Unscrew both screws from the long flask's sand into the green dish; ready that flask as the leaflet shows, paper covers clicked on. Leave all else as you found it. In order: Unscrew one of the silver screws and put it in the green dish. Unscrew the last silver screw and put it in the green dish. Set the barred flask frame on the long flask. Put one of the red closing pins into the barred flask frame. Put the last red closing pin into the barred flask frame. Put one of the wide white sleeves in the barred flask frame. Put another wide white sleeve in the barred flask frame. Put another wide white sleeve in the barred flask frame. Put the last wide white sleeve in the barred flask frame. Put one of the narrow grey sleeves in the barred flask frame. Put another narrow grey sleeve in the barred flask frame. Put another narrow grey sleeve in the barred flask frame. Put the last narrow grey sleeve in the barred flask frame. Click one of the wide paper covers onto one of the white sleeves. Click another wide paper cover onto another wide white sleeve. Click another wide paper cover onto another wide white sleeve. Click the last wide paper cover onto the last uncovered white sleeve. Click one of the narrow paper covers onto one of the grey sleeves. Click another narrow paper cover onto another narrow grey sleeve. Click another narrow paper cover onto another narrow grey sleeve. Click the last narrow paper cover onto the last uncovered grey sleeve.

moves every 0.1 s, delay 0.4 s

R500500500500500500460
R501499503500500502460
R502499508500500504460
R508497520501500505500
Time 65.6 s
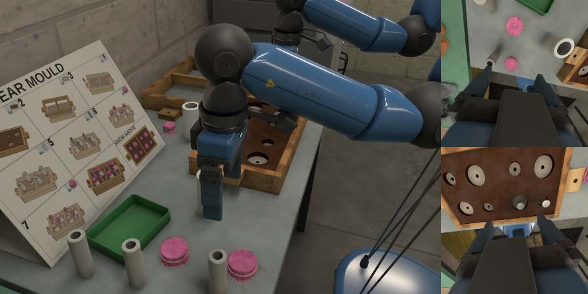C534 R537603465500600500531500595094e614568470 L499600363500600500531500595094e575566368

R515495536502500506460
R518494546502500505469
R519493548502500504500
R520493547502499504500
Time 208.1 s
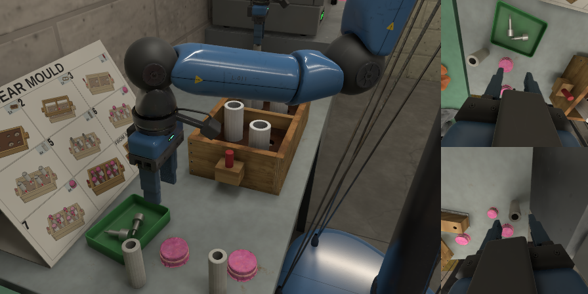C534 R535611596500600500524500597059e583546531 L470607372497600502537500593047e549555391

L496500491
hold
hold
L501500500500500499500
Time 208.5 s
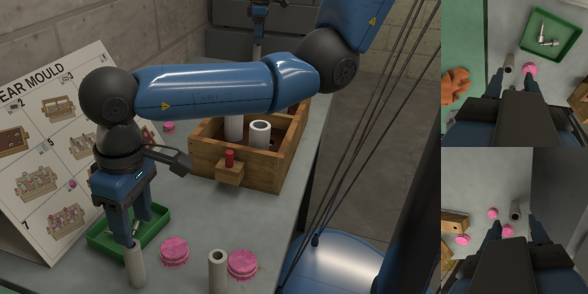C534 R535611596500600500524500597059e583546531 L463611353500600500537500593047e537550383

L500501500
L500509500
L501520501
L502528501
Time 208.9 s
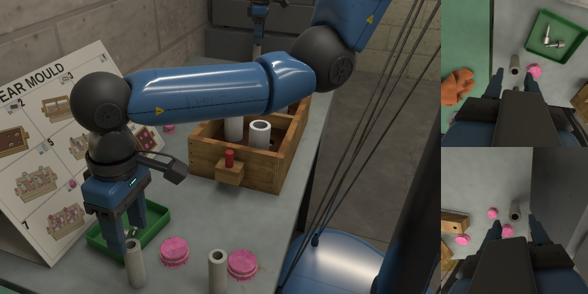C534 R536611596500600500524500597059e583546531 L462611351500600500537500593047e535550382

L501533500
L500531500
L500524500
L500514500
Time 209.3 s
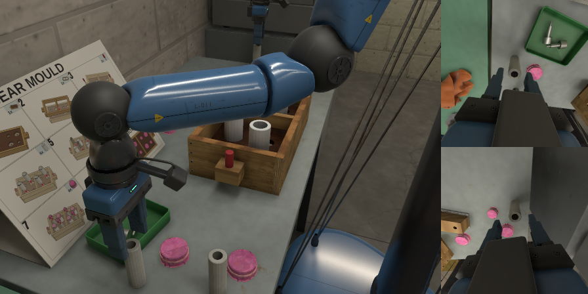C534 R535611596500600500524500597059e583546531 L462615351501600500537500593047e535549382

hold
hold
hold
hold
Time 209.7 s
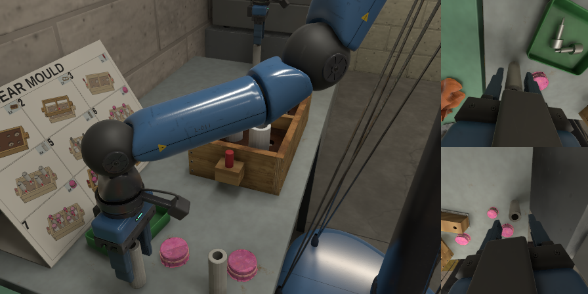C534 R535611596500600500524500597059e583546531 L462628351501600500537500593047e533548381

L500500500500500500480
hold
hold
hold
hold
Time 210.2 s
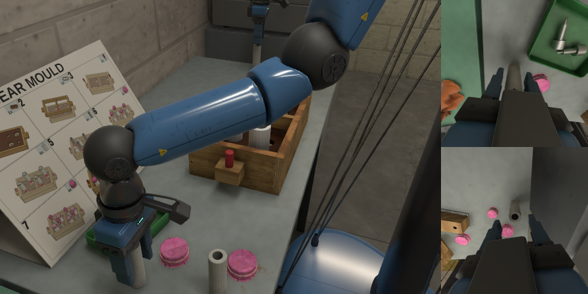C534 R536611596500600500524500597059e583546531 L462630351501600500537500593047e532548381

hold
hold
hold
L501496502
L501489507500502500500
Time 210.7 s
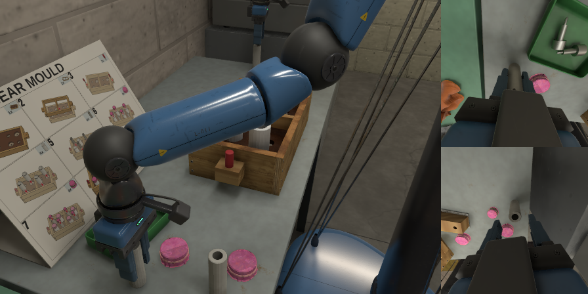C534 R535611596500600500524500597059e583546531 L462630351501600500537500593028e532548381

L503482516500506500500
L506476529500510500500
L509475539500513500500
L510476544500514500500
L512477546500515500500
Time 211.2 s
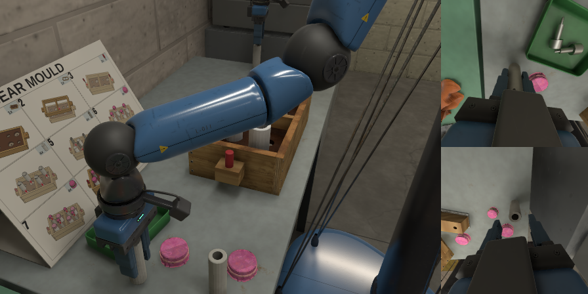C534 R535611596500600500524500597059e583546531 L462628353501600500538500592029e534549382

L514478545501515500500
L515479545501515500500
L516479545501515500500
L517479544500515499500
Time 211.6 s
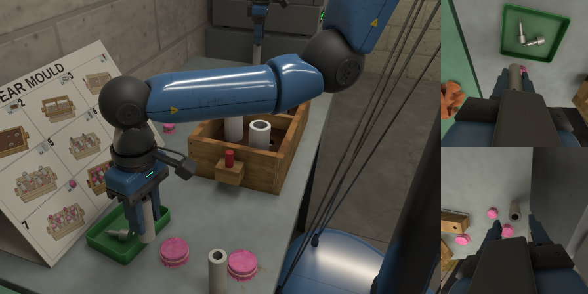C534 R536611596500600500524500597059e583546531 L466617368500600499554501584029e543553389

L519480544500514499500
L521482544501514500500
L522484544501515500500
L524486544501515499500
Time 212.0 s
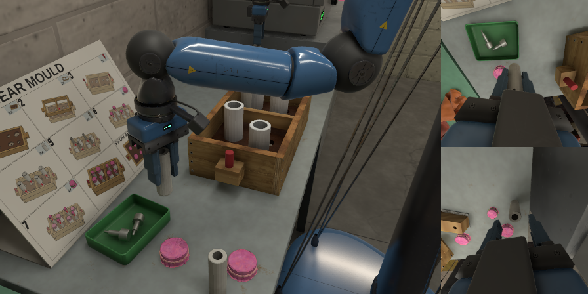C534 R535611596500600500524500597059e583546531 L472607389499600500572501569029e552556395

L526490544501515499500
L527497543500515500500
L528507542500515500500
L526519537501514500500
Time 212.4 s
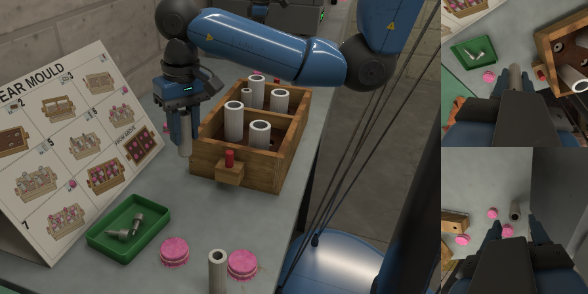C534 R535611596500600500524500597059e583546531 L481599408500600499586501551029e559557398

L520532527501512500500
L513537517501510499500
L507531508501506499500
L502521503501503500500
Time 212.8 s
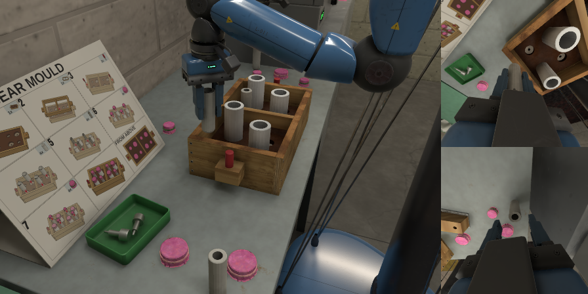C534 R535611596500600500524500597059e583546531 L493598427500600499595501530029e565557398

L500510501
L500502500
hold
hold
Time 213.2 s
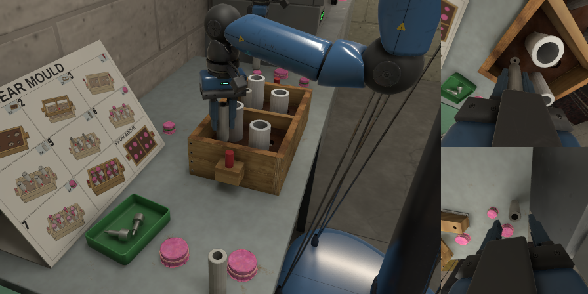C534 R536611596500600500524500597059e583546531 L500611435500600500599500516029e569557396

R498502502500500500487 L500502500
R496505503 L500505500
R497510502 L500509500
R499516500 L500512500
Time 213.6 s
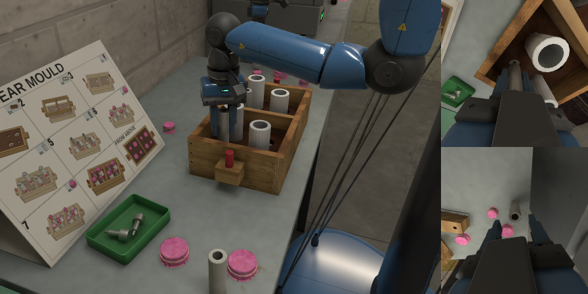C534 R535611596500600500524500597059e583546531 L500614435500600500599500515029e569557396

R500519500 L500513500
R500521500 L500512500
R500523500 L501507500
R500523500
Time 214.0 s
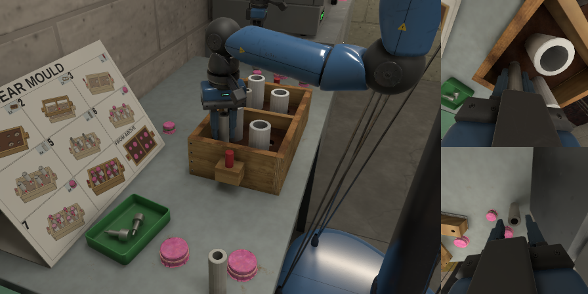C534 R534615597500600500524500597046e582545533 L500617435500600500599500515029e569557396

R500519500 L500501500500501500497
R500515500
R500508500
hold
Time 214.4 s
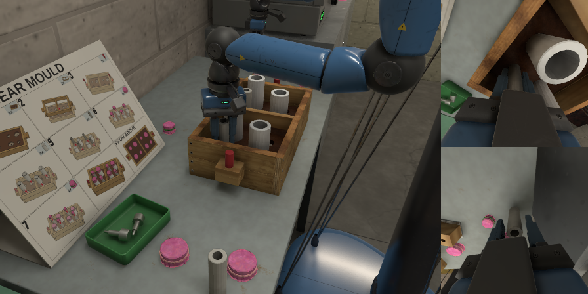C534 R534625596500600500524500597046e581544535 L500621435500600500599500515029e569557396

hold
R500500499
hold
hold
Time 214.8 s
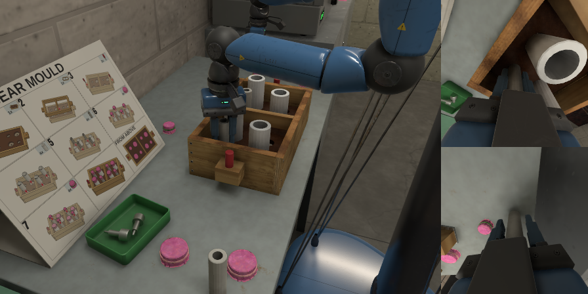C534 R534630597500600500524500597046e579542537 L500621436500600500599500514029e569557396

hold
L500500500
hold
hold
hold
R500500500500500500480 L500500500500500500518
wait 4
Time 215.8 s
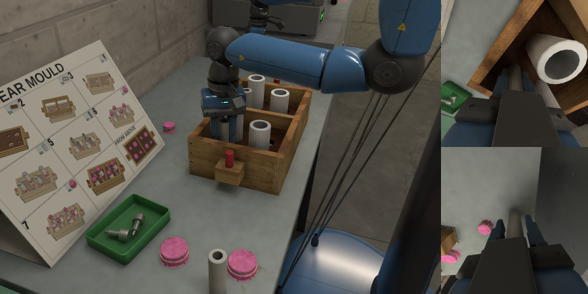C534 R534630596500600500524500597046e579542536 L500621436500600500599500514029e569557396

hold
R500495499 L500496500
R501486495500498500500 L500487499500498500500
R501478486500496500500 L500476498500496500500
R503474471500493500500 L501464495500494500500
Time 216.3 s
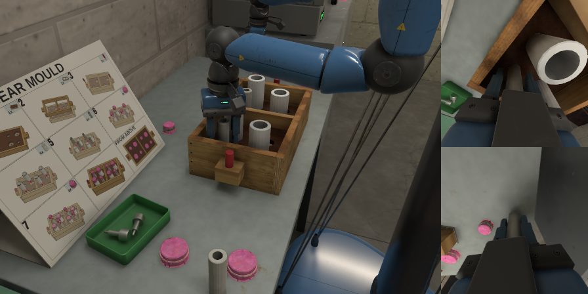C534 R534630596500600500524500597029e579542537 L500621436500600500599500514047e569557396

R505472459500490500500 L500457488500491500500
R505473452500489499500 L500457478500489500500
R505476450499489499500 L500464468500486500500
R505480449499488500500 L499478458499484499500
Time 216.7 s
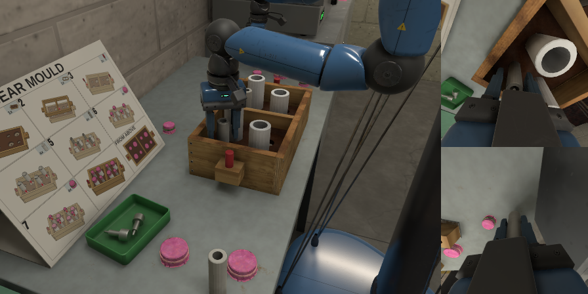C534 R534624594500600500521500598029e582545532 L500615435500600500599500517047e569557396

R505482449500488500500 L498491452499483499500
R505482449500489500500 L498501450500483500500
R505482449499489500500 L499508449500483500500
R505483448499488500500 L499511449499482500500
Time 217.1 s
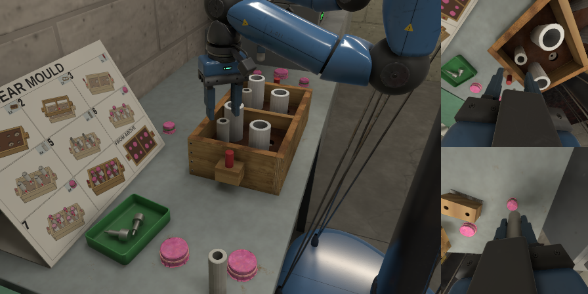C534 R536613574500600500505500600029e591553515 L499597426499600501594500534047e571557395

R505484448499488499500 L498513450499482500500
R505486448499488499500 L498513450499483500500
R504487447499488500500 L498513449499483500500
R504489447499488500500 L498513449499483500500
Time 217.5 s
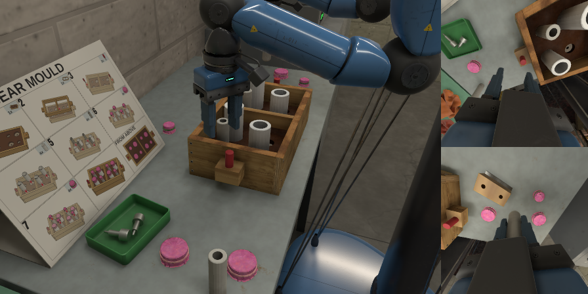C534 R538604551500600501488499599029e601557502 L499596405500600501582499557047e576557395

R505492446499488500500 L499513449499482500500
R505496446499488500500 L499513450499482500500
R505501446499488500500 L498512450499483500500
R505510447499488500500 L498512451499484500500
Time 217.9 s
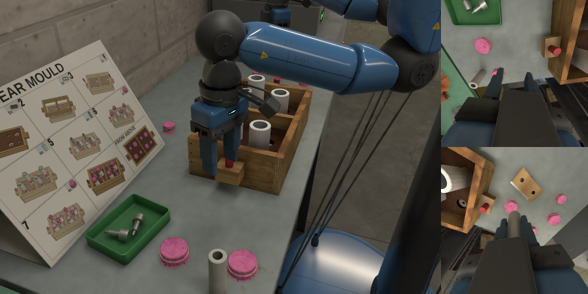C534 R540598528500600500470500595029e611557495 L498602383500600501564500577047e575557397

R504520453499489500500 L499511457499485500500
R503533463499490500500 L499508468499489500500
R502538475499492500500 L499505479499493500500
R502532487500495500500 L500503491
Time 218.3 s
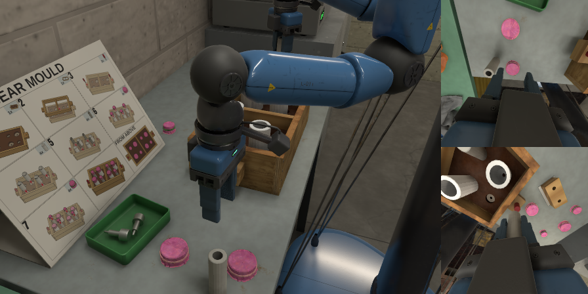C534 R543596504500600500453500588029e620557495 L497607360500600500542500591047e568557396

R501522495500497500500 L500500498500499500500
R501511499
hold
hold
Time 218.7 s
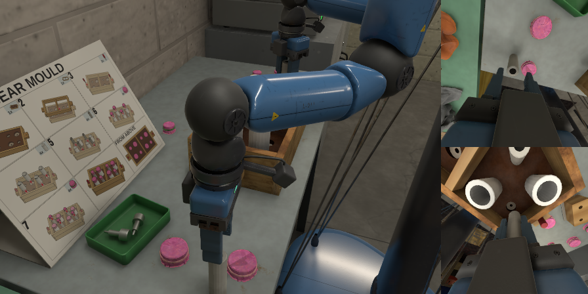C534 R544608488500600500440500580029e623556498 L496611346500600500525500597047e562557391

hold
R500502499 L500511501
R500505499499500501500 L500523501
R500509499 L500531501
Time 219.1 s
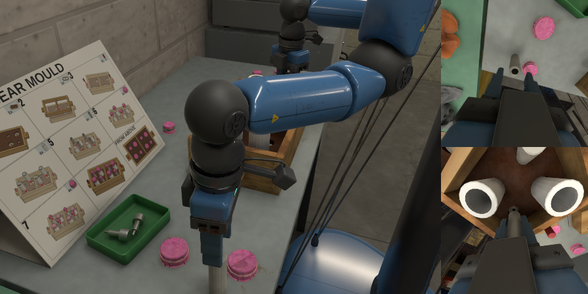C534 R544614487500600500438500578029e623556498 L496611345500600500524500597047e562557391

R500512500 L500534500
R500514500 L500530500
R500512500 L500522500
R500507500 L500512500
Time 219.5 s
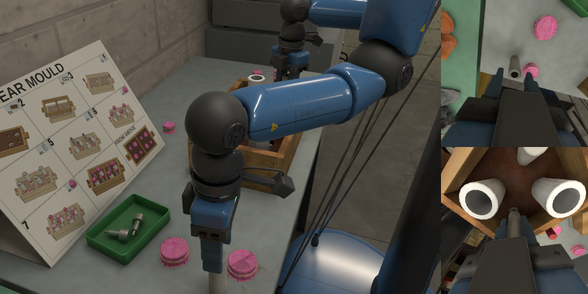C534 R544615486500600500438500578029e624556498 L496616346500600500524500597047e562557391

hold
hold
hold
R500501500500500500513 L500500500500500500480
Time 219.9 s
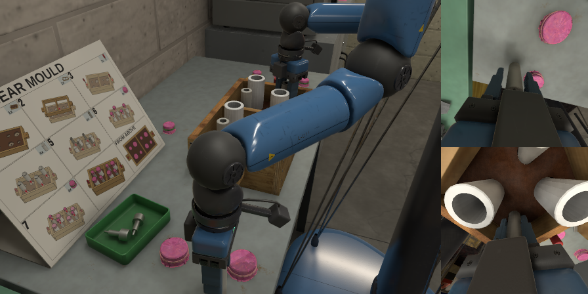C534 R544621486500600499438500578029e624556498 L496629346500600500524500597047e561557391

hold
hold
hold
hold
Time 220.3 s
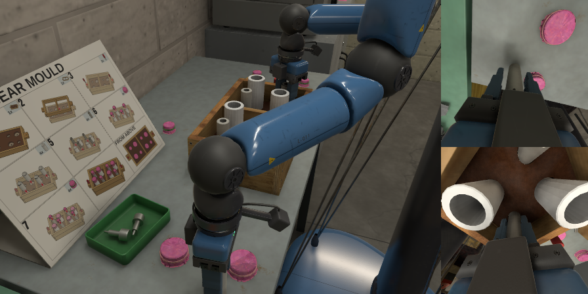C534 R544621486500600499438500578029e623556498 L496630346500600500524500597047e561557391

hold
R501497500 L501498501
R500488500500501500500 L501489503500500500497
R500478500500502500500 L501479507
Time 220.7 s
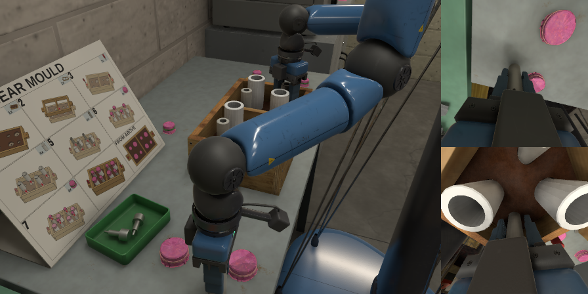C534 R544622486500600500438500578042e623556498 L496630346500600500524500597029e561557391

R502465502500504500500 L502472519500501500500
R504455506500507500500 L503469532
R508456516500510499500 L505471540500501500500
R513465526500513499500 L506474545500502500500
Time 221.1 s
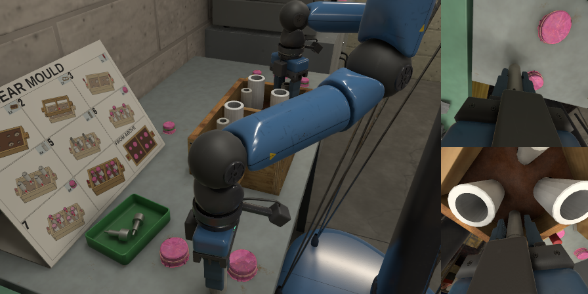C534 R544618486500600500439500579042e624556498 L497627346500600500524500597029e561557391

R514489535500515500500 L507478547
R513513541500516500500 L509480548501502499500
R508525543500516499500 L510481548
R503530543501516499500 L511482548500501500500
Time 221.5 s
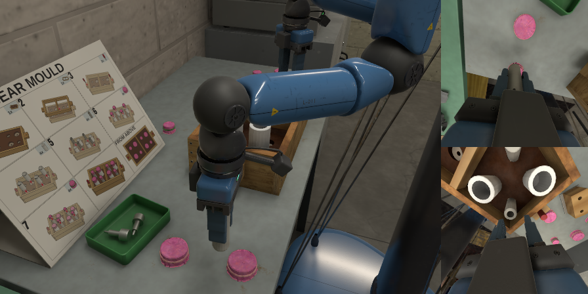C534 R547600491500600499449500586042e625556498 L498614361500600499526501597029e569557396

R497532543501515500500 L512482547500502500500
R492533541501515500500 L513482547501502500500
R490536535501514500500 L514482547501502500500
R490538528501512500500 L515482547
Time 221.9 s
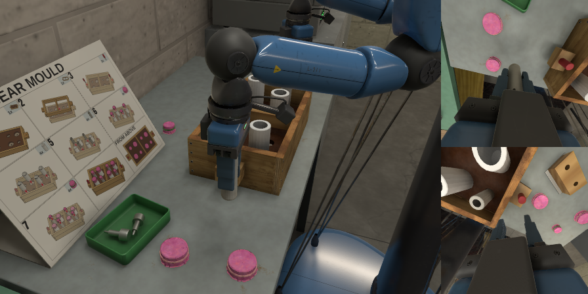C534 R551605509500600499471501596042e629555492 L502605382500600499528501596029e578557399

R493532518501508500500 L516482547502501502500
R496523508501504501500 L516482546503502504500
R499512502501502501500 L519483546503502504500
R501504500 L521486546504501503500
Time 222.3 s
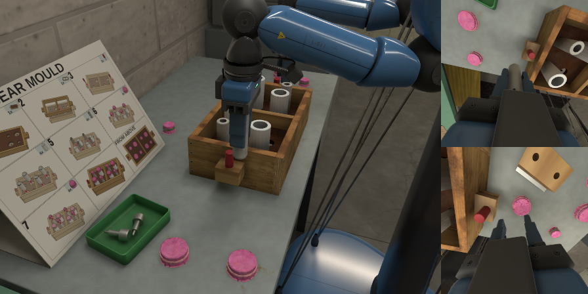C534 R548621525500600499492501600042e621556491 L508597403500600499531501595029e586556395

R500500500500500500500 L522495546503501501500
R500500500 L522507545502502498500
L519523538500502496500
L516537529497501496500
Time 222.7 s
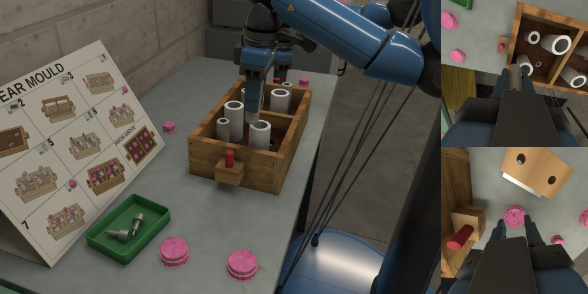C534 R546629529499600500499500600042e617557492 L516589423494600502533500594029e587555388

L511544519497501496500
L506545510
L503537504500501499500
L502526501
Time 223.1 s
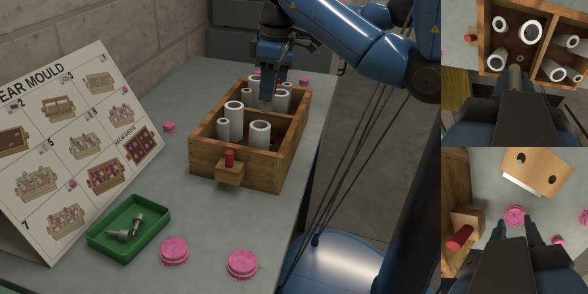C534 R547629529500600500499500600042e617557492 L525595441497600502536499593029e582556384

L501513500
hold
hold
hold
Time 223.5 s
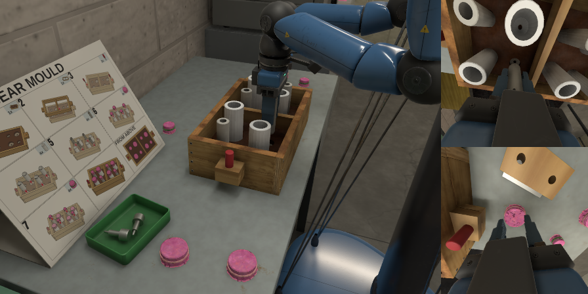C534 R547629529499600500498500600042e617557492 L528612445500600499537501593029e579556384

R500500500500500500523
hold
hold
hold
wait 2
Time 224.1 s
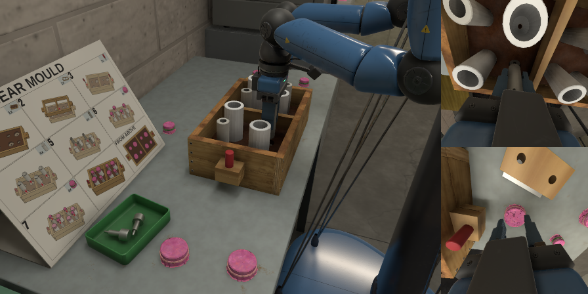C534 R547629529500600500498500600042e617557492 L528614445500600500537500593029e579556384

hold
hold
R500503500 L500501500
R500509501 L500503501
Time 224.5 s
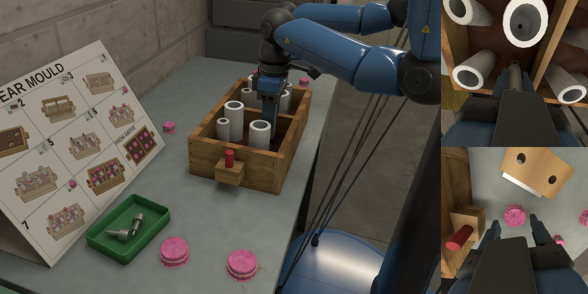C534 R547629529500600500498500600065e617557492 L528614445500600500537500593029e579556384

R500513502 L500507501
R500514501 L500511500
R500510500 L500513500
L500513500
L500509500
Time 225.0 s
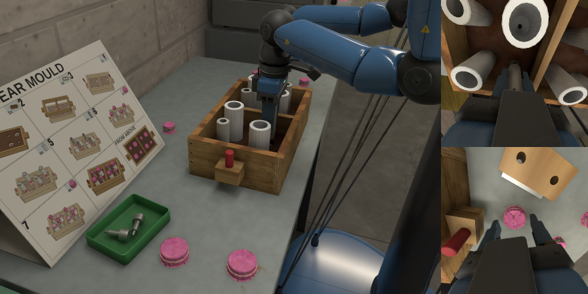C534 R547632529500600500498500600065e616557492 L528615445500600500537500593029e579556384

L500504499
hold
hold
R500500500
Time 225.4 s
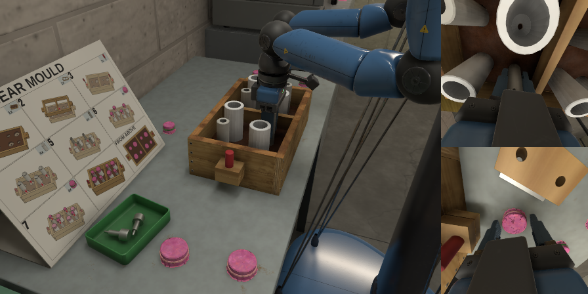C534 R546635529500600500499500600065e615557493 L528621445500600500537500593029e579556384

L500500500
hold
hold
hold
R500500500500500500488 L500500500500500500512
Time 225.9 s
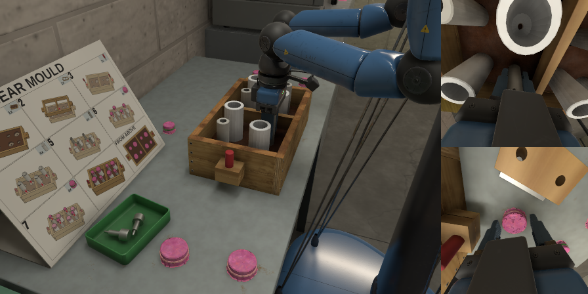C534 R547635529499600500499500600065e615557493 L528621445500600500537500593029e579556384

hold
hold
hold
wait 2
R500496500 L500496500
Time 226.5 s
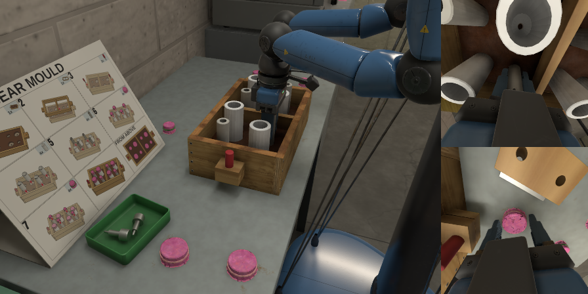C534 R547635529500600500499500600054e615557493 L528621445500600500537500593029e579556384

R500487500 L500487500
R500475499 L500475499
R500463496 L498461498
R499455493 L494453494
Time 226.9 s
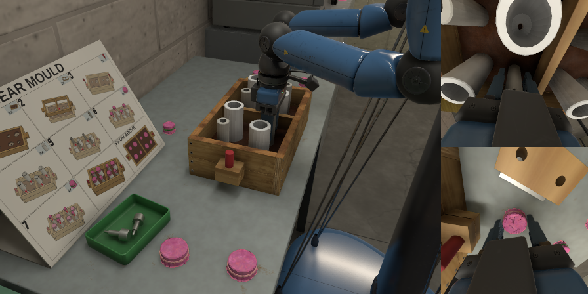C534 R547635529500600500499500600053e615557493 L528621445500600500537500593041e579556384

R498452489 L489453489
R497454482 L482462482
R496458474 L472482473
R495465467 L466501466
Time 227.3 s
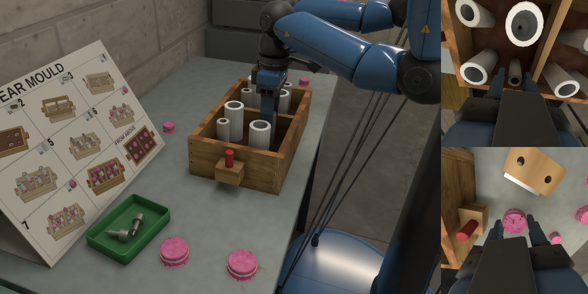C534 R546622528499600500498500600053e618557492 L527608444500600500537500593041e579556384

R493474460 L466512463
R492483454 L468517462
R492492451 L469519461
R492498450 L469519460
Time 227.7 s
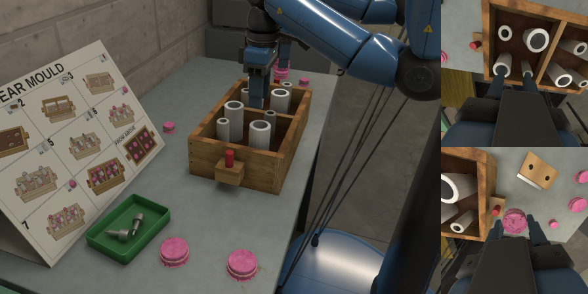C534 R545602519499600500498500600053e620557492 L518595435500600500537500593041e579556388

R492501450 L471519459
R492503450 L472518458
R492503451 L473518458
R492503456 L474519457
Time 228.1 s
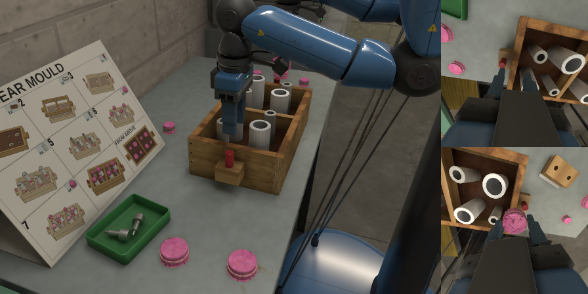C534 R542596499500600500498500600053e620557495 L504603418501600500537499593041e579557393

R494502467 L476519455
R497501479 L478519455
R499501490 L479518455
L480519455
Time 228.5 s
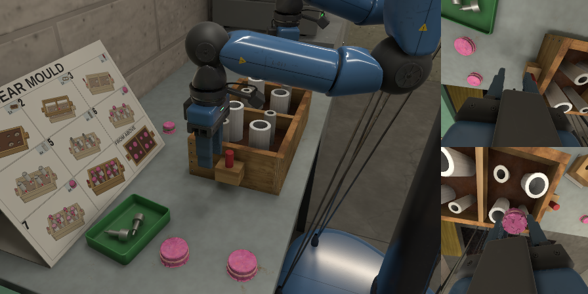C534 R538597477500600500498500600053e614557497 L491611400501600500537499593041e572557396

L483521457
L486522463
L491521476
L496516487
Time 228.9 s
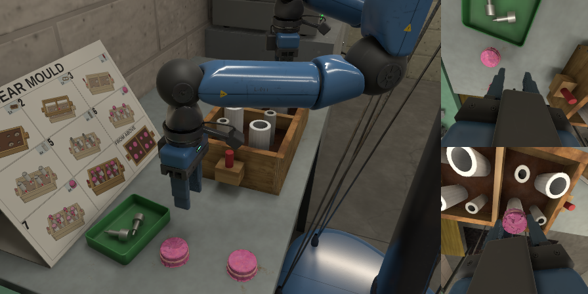C534 R537598469500600500498500600053e610557497 L482619380500600500537499593041e561557395

L499508495
hold
hold
hold
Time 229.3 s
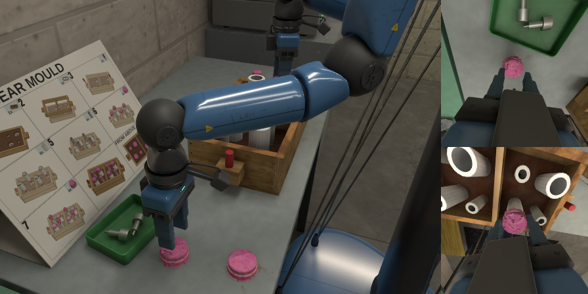C534 R537598469500600500498500600053e610557497 L477628366500600500537500593041e552555391

hold
R500502500
R501505501
R502508501
